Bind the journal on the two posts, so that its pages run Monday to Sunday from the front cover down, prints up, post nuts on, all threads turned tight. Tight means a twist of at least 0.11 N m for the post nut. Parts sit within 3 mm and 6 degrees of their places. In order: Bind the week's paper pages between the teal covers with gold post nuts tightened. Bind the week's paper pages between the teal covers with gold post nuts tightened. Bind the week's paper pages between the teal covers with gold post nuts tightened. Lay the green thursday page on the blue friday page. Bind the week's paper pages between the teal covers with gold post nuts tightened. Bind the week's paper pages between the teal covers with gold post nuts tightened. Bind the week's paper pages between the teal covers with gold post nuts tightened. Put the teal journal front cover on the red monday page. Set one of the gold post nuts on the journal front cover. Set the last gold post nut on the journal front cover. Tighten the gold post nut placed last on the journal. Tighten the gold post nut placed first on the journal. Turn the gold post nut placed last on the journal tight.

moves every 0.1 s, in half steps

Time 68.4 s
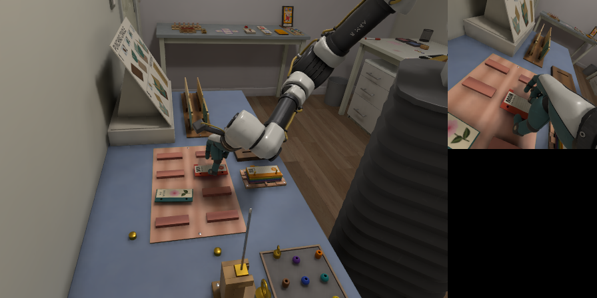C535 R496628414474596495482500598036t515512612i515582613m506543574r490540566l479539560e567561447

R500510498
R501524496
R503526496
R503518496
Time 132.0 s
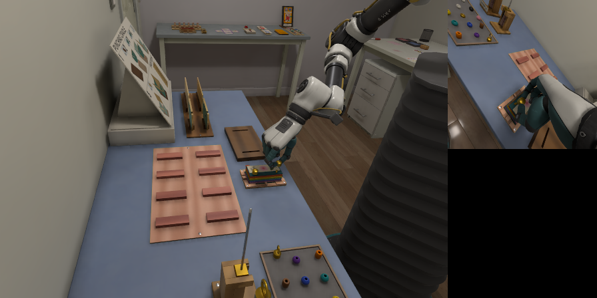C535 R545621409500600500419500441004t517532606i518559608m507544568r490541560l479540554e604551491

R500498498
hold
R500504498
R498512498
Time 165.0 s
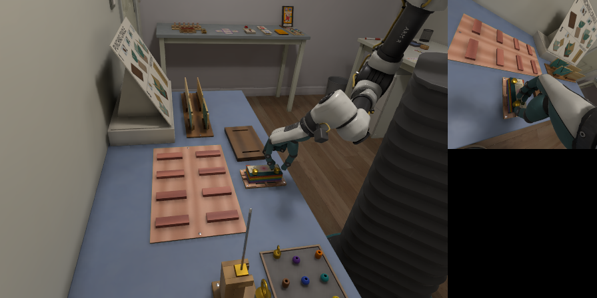C535 R546619408500600500403500526017t515531625i524562625m506563626r490541565l479539559e621571464

R502498498500388500500
R500496498500390500500
R498496498498392500500
R499496496498392500500
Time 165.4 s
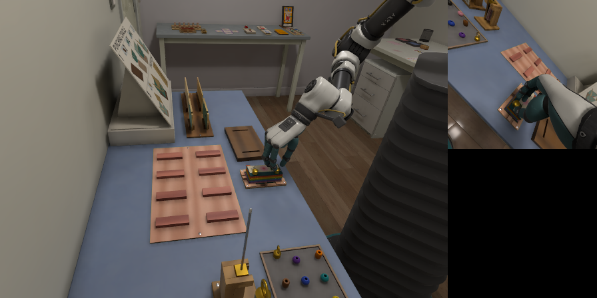C535 R546619409499600501415500447017t515531625i524562625m506563626r490540566l479539559e606553489

R501496496500404500500
R501496496500416500500
R501496496500424498500
R501496496500436498500
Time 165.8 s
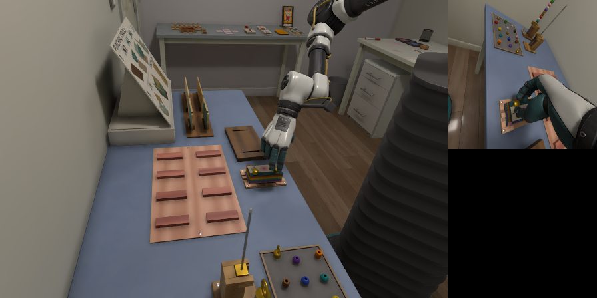C535 R546619409499600501464500407017t515531625i524562625m506563626r490540566l479539559e584533495

R501496496498446500500
R501498496500450500500
R500498498502450500500
R502496498500452500500
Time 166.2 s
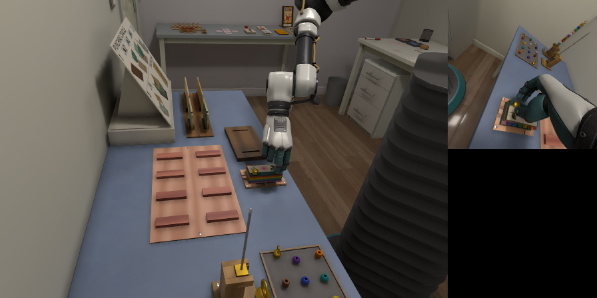C535 R546619408499600500502500400017t515531625i524562625m506563626r490540566l479539559e571524490

R502498498500452498500
R503498496500452498500
R503496496500444500500
R502498498500430500500
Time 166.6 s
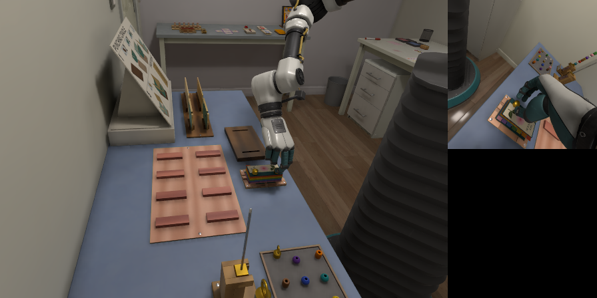C535 R546620408499600500533500405017t515531625i524562625m506563626r490540566l479539559e567525486

R502498498500416500500
R503498496500412498500
R500496498502410500500
R500498498502406500500
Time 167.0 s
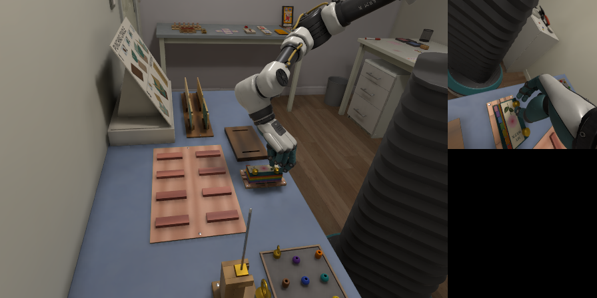C535 R546619408500600499585500447017t515531625i524562625m506563626r490540566l479539559e571543475

R500500500504398501500
R500500498504416501500
R502498498502454500500
R502498500
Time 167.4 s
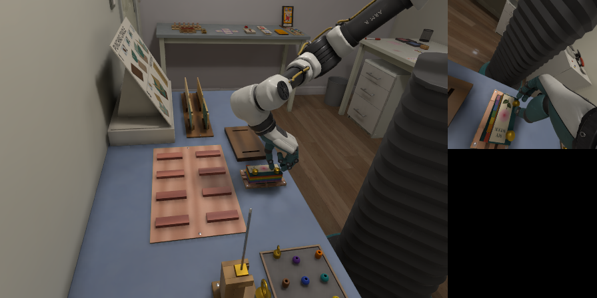C535 R546620408500600499600500501017t515531625i524562625m506563626r490540566l479539559e575557459

hold
hold
hold
Rt500506500i500495500m500494500
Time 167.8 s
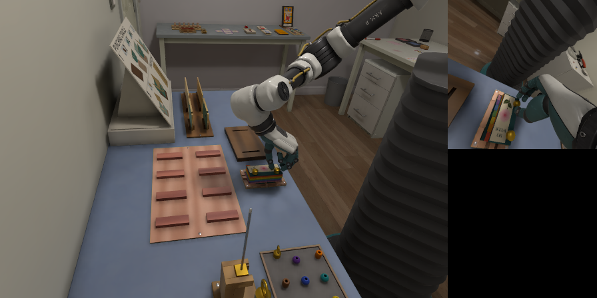C535 R546620408500600499600500502017t515531625i524562625m506563626r490540566l479539559e576557459

R502500498502500500500
Rt500503499i500499499m500498499
R500500500t501509497i499496499m500496498r500500499l500501499
R500502500t500501500i500498500m500499500r500500501l500501500
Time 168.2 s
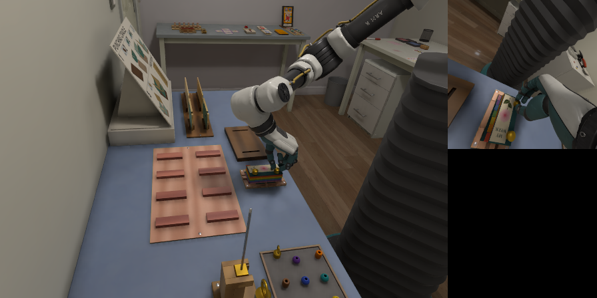C535 R546620408500600500600500502005t515538624i524558625m506558625r490540566l479539559e576558458

R502506498500502502500r500500501l500500501
R502510500500508502500
R500512502502522500500
R500508500500554500500
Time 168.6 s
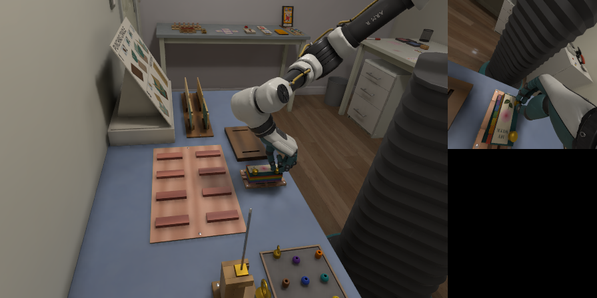C535 R546621408500600500600500495004t514538624i524556625m506557625r490540566l479539560e576557459

R502506500500586500500
R502506502500600500500t501499500
R502506500498598500500
R502506500498592502500t502499500i500501500m500499500
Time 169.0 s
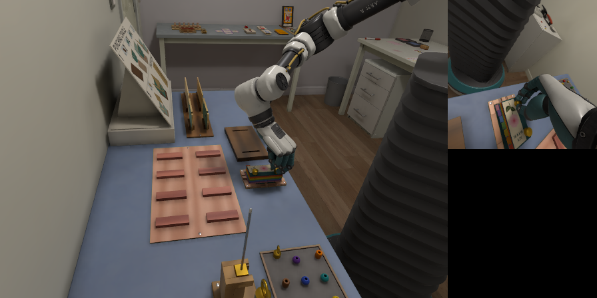C535 R546621408500600501576501435004t514537624i524556625m506557625r490540566l479539560e572542477

R502506500500586502500i500501501
R502506500500576500500
R502506500498566500500t502499501m501499500
R502506500498556500500
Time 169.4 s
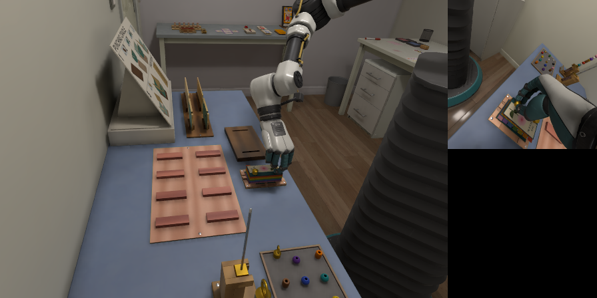C535 R546621408500600501531501405004t514536624i524556625m506556625r490540566l479539560e570528487

R502506500500554500500
R502506500500554500500t502500500
R502506500500554500500i499502500
R502506500500558500500t502501500
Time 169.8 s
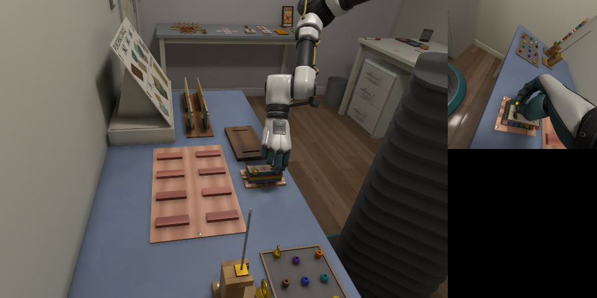C535 R546621408500600500492500400005t515536624i524556625m507556625r490540566l479539560e576529492

R502506500500560502500m499500500
R502506500500562502500i500502501m499501500
R502506500500566500500
R502506500500582500500
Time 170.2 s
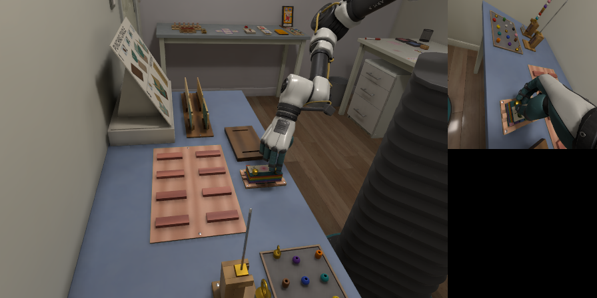C535 R546621408500600500450500414006t515537624i523558626m506557625r490540566l479539560e591541494

R502506498500596500500i501500500
R502506498500602500500i501499499
R503506496500602502500
R503506496502598502500i500498500
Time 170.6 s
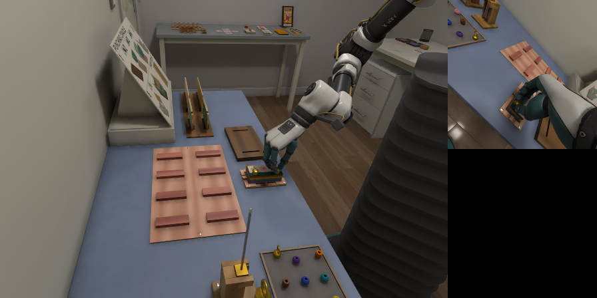C535 R546622408500600500406499467006t515537624i524558625m506557625r490540566l479539560e613560483

R503506496502596500500
R501506496500594500500t502501501i499498500
R501506496500596500500i499498499
R500506498500602500500i499498499
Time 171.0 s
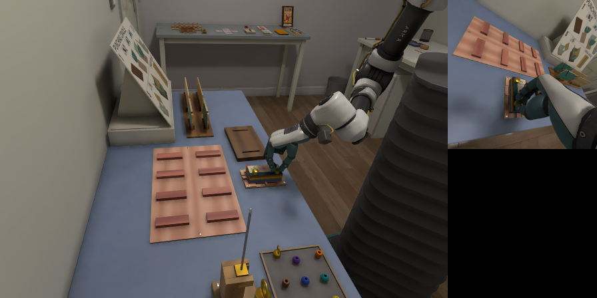C535 R546621408499600500406499535005t514537625i524557626m506557625r490540566l479539560e622573461

R500508498500606498500
R500508498500608498500t503502499i500498499
R498508498502598498500
R500506498502560500500
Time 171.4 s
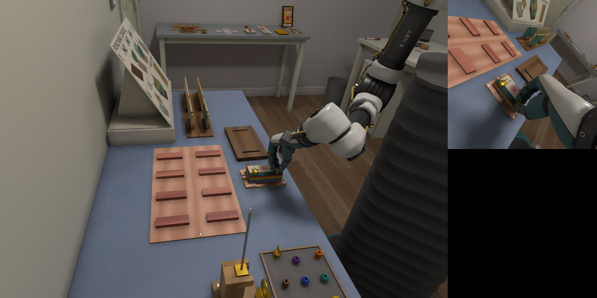C535 R546622408499600499455500589005t514537625i524557625m506557625r490540566l479539560e614576443

R500506498502524500500t504502500m501499500
hold
Rt505502500i499498500
R500504498500498500500
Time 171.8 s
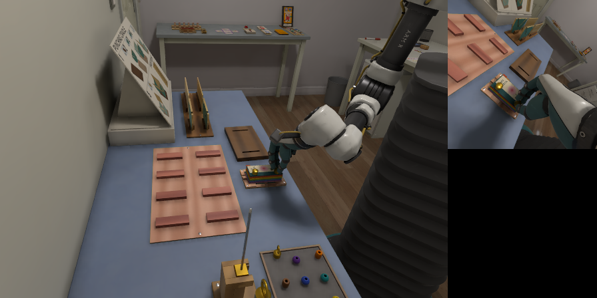C535 R546621408499600500465500594005t514537625i524556625m507557625r490540566l479539560e612576441

R500494498500494500500
R500486498500480498500t504502499
R500488498502444500500m499499500
R502492498502408500500m499499499
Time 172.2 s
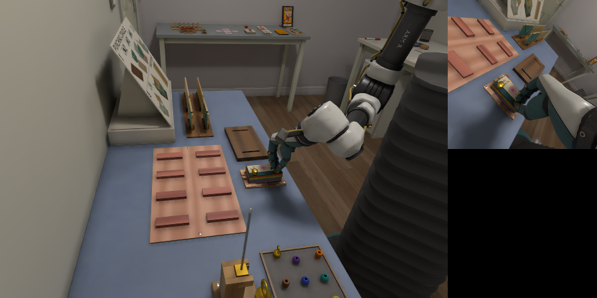C535 R546620408500600500447500585003t518537624i523555625m507557626r490540566l479539560e615576444

R504494499500392500500i500501500
R502494500500392500500t498499500i501502500
R502496500500392502500t497499500
R502498498498392500500
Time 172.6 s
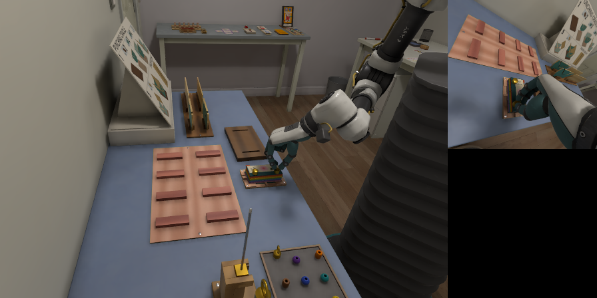C535 R546620408500600501402499522003t517538624i524556625m506556625r490540566l479539560e622571465

R500498498498388500500
R498498498500388500500
R500498498500390500500
R501496496498392498500
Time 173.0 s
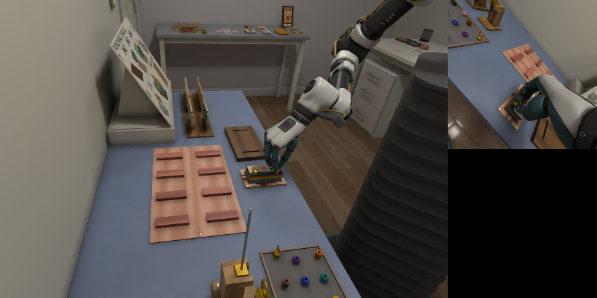C535 R546620409499600501417500444004t516538624i524557625m506556625r490540566l479539560e606553490

R501496496498406498500
R499496496498418498500
R499496496500428498500
R499496496500438500500
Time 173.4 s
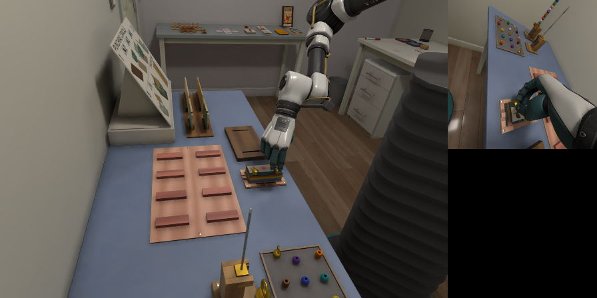C535 R546620408500600501466501406004t516538624i524557625m506556625r490540566l479539560e583533495

R501496496500446500500
R503496496500450500500
R501496496500450500500
R500498498502450498500
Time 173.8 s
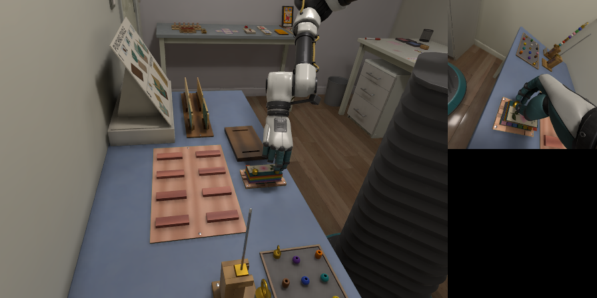C535 R546620408499600500504500400004t516538624i524557625m506556625r490540566l479539560e571524490

R502498500502450498500
R504496499500448498500
R502498498500438500500
R503498496500424500500
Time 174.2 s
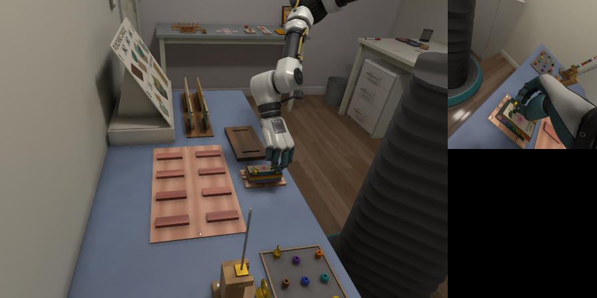C535 R546620409499600501543501410004t516538624i524557625m506556625r490540566l479539560e568527485

R503498496500414498500
R501496496500410498500
R500498498502408500500
R500500498502404500500
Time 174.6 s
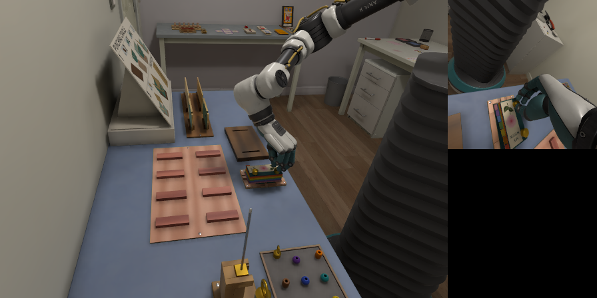C535 R546620408499600499589500454004t516537624i524557625m506556625r490540566l479539560e572546473

R500500498502402500500
R502498498504430501500
R502498500504472501500
hold
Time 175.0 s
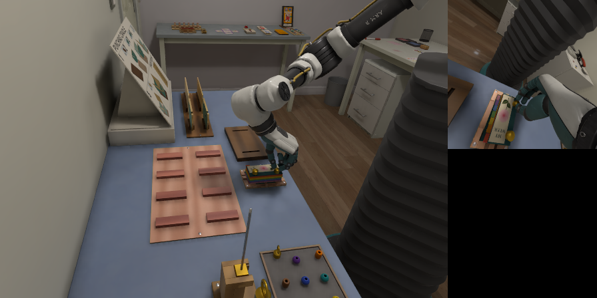C535 R546620408500600500600500501004t516538624i524557625m506556625r490540566l479539560e576557459

R500498502502500500500
hold
hold
R502504498
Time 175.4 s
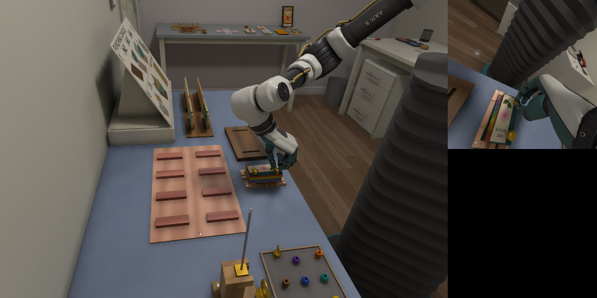C535 R546620408500600500600500501004t516538624i524557625m506556625r490540566l479539560e576558458

R502510500
R502512500500508500500
R500512500500522502500m500501502
R500510502500554502500m500503502
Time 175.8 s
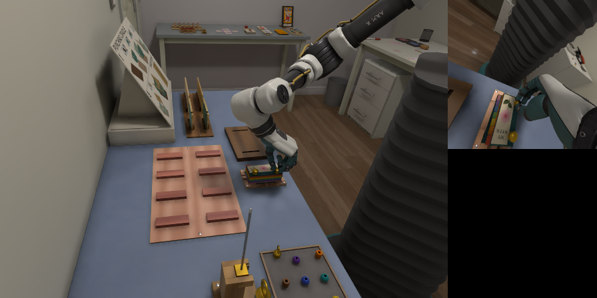C535 R546622408500600500600500495003t515538624i524557625m506556625r490540566l479539560e576557459

R502506502500586500500t500504499i499497499m500499499r500500498l500500499
R502506502500600500500t501505499m500497498r500500497l501500497
R502506500498600500500
R502504500498592500500r500500497l501500498
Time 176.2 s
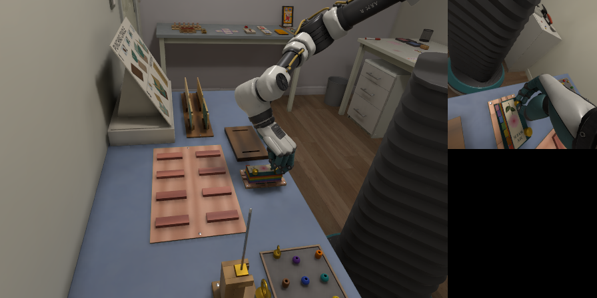C535 R546622408499600501576501435002t514539623i524556625m506557625r490540564l479539557e572542477

R502506500498584500500t503504499l500501498
R502506500500574500500r500501498
R502506500500564500500
R502506500500558500500
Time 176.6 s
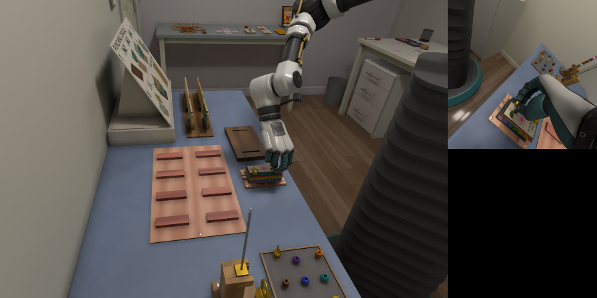C535 R546622408500600501531501405002t515538623i524556625m506556624r490541561l479540556e570529487

R502506500500554500500t501505499m500499500
R502506500500554500500
R502506500500556500500
R502506498500558502500m500499499r499500499l500500499
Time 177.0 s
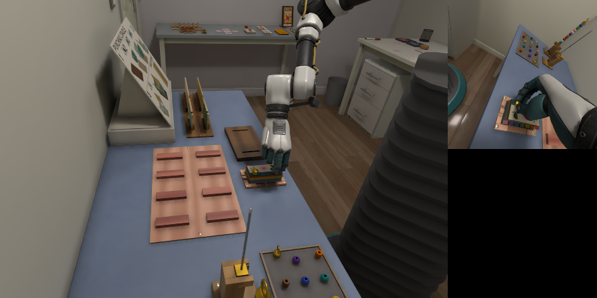C535 R546622408500600501493501400002t514539624i524556625m506556625r490541561l479540555e576530492

R502506498500560502500
R502506498498560500500
R502506500500566500500
R502506498500582500500r500501499
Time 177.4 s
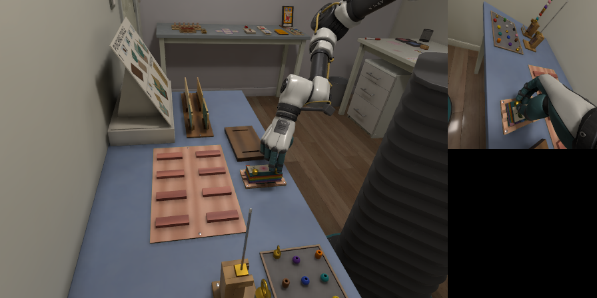C535 R546622408500600500450500413002t514539624i524556625m506556624r490541560l478540555e591541494

R502506498500598500500
R502506498500604500500
R502506498500602500500
R503506496500598500500
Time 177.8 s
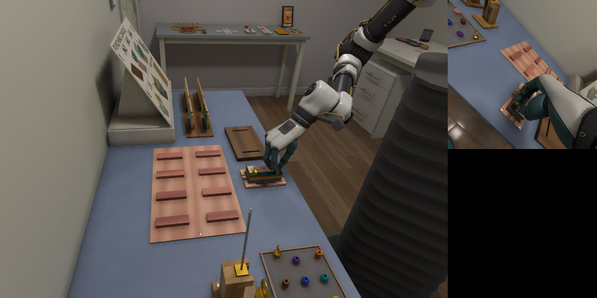C535 R546622408500600500406500467002t514539624i524556625m506557624r490542560l478540554e613560483

R501506496500596500500
R500506498500594500500
R500506498500598500500t503504499
R500506498502602500500
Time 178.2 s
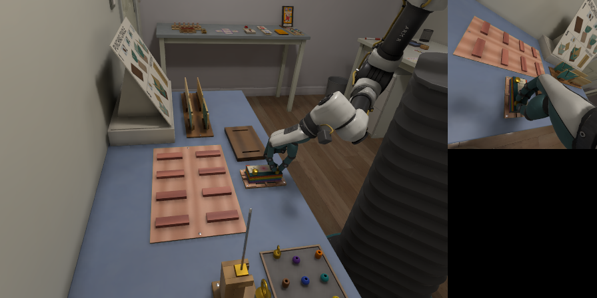C535 R546622408499600499406500535002t514539624i524556625m506556624r490542560l478540554e622572461

R500506498502606500500
R498508498500606498500
R498508498500596498500
R498506498502562500500
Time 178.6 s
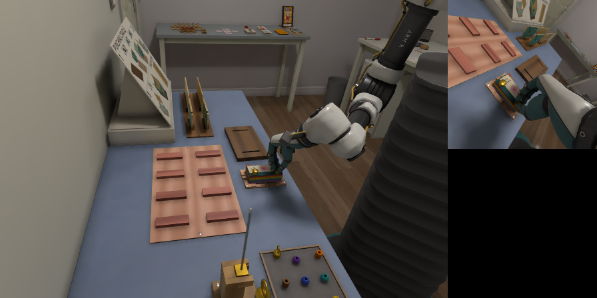C535 R546622408500600500455500589002t513538624i524555624m506556624r490542560l478540554e614576443

Rt504505499
R500506500500504500500
hold
hold
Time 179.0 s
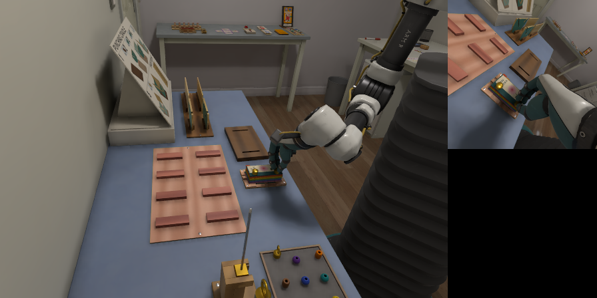C535 R546622408499600500464500593002t513538624i523555624m506557624r490542560l478540554e613576441

R500498498
hold
Rt504505499
Rm500498499
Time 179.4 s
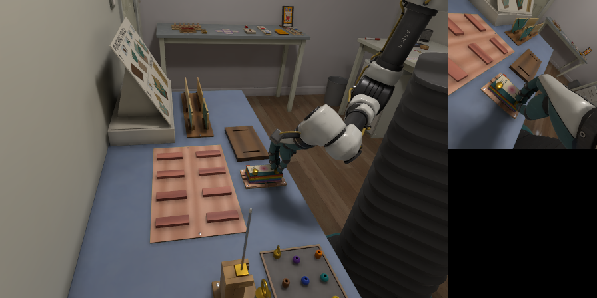C535 R546621408500600500464500593002t514539624i523555625m506557624r490542560l478540554e613576441

R500498498
hold
R500498498t501504498
hold
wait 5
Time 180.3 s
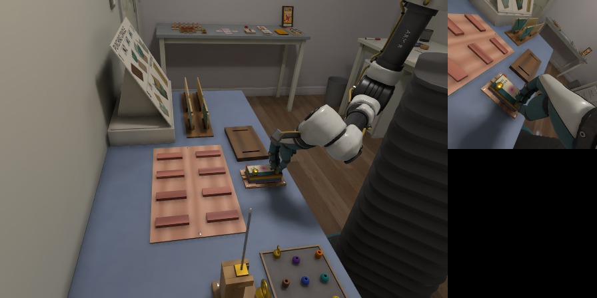C535 R546621408499600500464500593001t514540623i523556625m506557625r490542560l478540554e613576440

R500502500500496500500t501502500i500499500m500499500
R498504500500492500500t500499500i500499500m500500499
R498496500500492500500t500498500i500502500m500503500
R500488500500488500500t500496500i500505500m500504500
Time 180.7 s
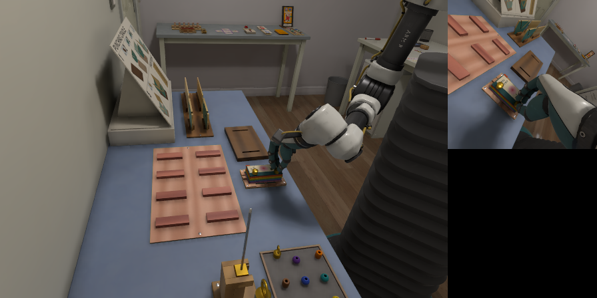C535 R546621408499600500460500592004t514538623i523556625m506558624r490542560l478540554e613576441

R500488498500452500500i500504500
R502490498500414500500t501497500i500503500m500502500r500500502l500500502
R506494499502394500500t501497501i500502501m500502501r500498503l500499502
R504496501502388500500t501497501i500502501r500498503l501499503
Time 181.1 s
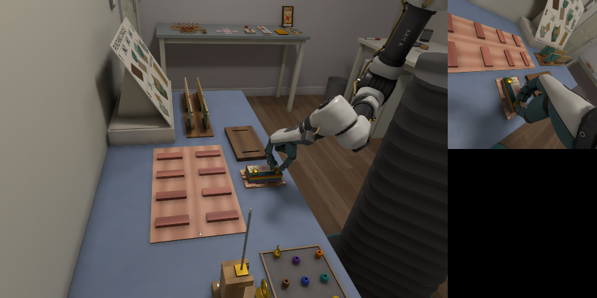C535 R546620408500600501414500552013t515533624i524561625m506562625r490540562l478539556e621575453

R502498500500390500500r500499503
R500498500500388500500t500498500i500501500
R500496498498388502500t500499500r500500502l500500502
R500496498498392500500
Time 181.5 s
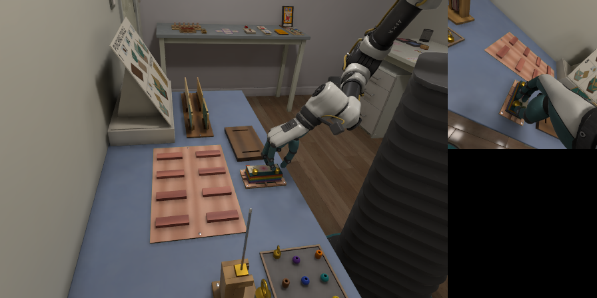C535 R546620409499600501404500473015t515531624i524562625m506562625r490540565l479539559e617564478

R500498498500390500500
R501496496500392500500
R501496496498402498500
R499496496498416498500
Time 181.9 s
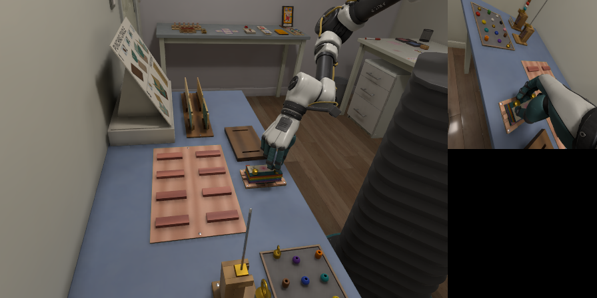C535 R546620409500600500447500415016t515531624i524562625m506562625r490540565l479539559e594542495

R499496496500426500500
R501496496500436500500
R501496496500444500500
R501498496500448498500
